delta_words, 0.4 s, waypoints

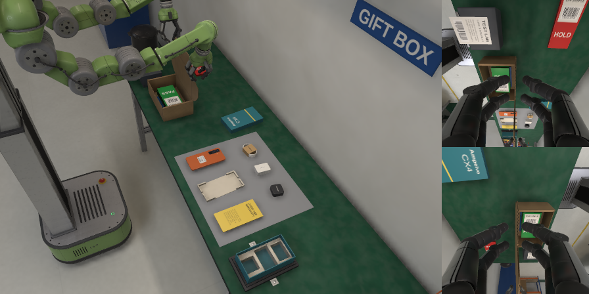R -56 874 1246, -14 96 26, -89 -1 -46, 21, tips 18 -19 146, 18 19 146, -18 19 146, -18 -19 147. L -201 873 1537, 11 96 -27, 91 1 42, 20, tips 18 19 147, 18 -17 146, -18 -18 146, -18 17 146. Base. Camera 1133, 4 73 68, 100 -5 0

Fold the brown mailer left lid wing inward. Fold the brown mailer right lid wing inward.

R down 5 tipaway 0 close 6t500503499i500494498m500494498r500506498 L right 2 down 6 near 1 tipaway 0 close 1t500499500i500500500m500500500r500500500 B500500500
